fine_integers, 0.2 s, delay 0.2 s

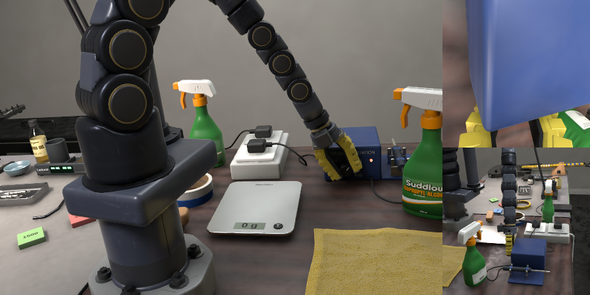R 176 369 39, 39 14 -91, 89 21 42, 19. Camera 338 -363 374, -46 82 -34, 88 45 -13
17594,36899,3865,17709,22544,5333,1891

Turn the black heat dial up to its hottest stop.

17958,36971,3901,19888,24833,664,1419
